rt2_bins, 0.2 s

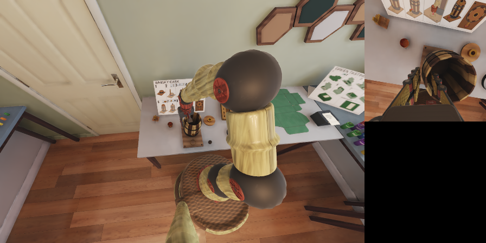R 442 41 183, 0 0 -100, 6 -100 0, 29. Base. Camera 40 175 942, 48 -13 -87, -26 -97 0

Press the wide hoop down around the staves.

0 128 128 128 128 128 128 199 128 128 128
